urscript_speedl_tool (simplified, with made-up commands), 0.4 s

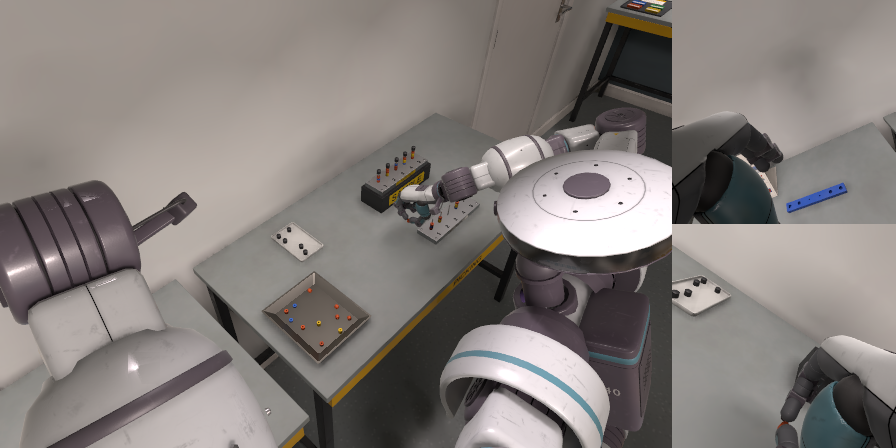R 215 1042 1088, -7 100 7, -71 -9 70, 0, tips 24 44 133, 27 70 136, 9 55 81. L -280 455 304, 0 100 0, 83 0 -56, 119, tips 21 14 152, 30 -130 154, 6 -130 154. Base. Camera 1130, -1 70 72, 100 2 0

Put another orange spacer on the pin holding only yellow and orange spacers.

right: speedl(in_tool([-0.220, -0.062, 0.000, -0.01, -0.02, 0.40]), a=5)
right: rq_move(255)
right: set_thumb([0.000, 0.000, 0.000])
right: set_index([0.000, 0.000, 0.000])
right: set_middle([0.000, 0.000, 0.000])
left: speedl(in_tool([0.000, 0.000, 0.000, 0.00, 0.00, 0.00]), a=5)
left: rq_move(0)
left: set_thumb([0.000, 0.000, 0.000])
left: set_index([0.000, 0.000, 0.000])
left: set_middle([0.000, 0.000, 0.000])
set_base([0.000, 0.000, 0.000])
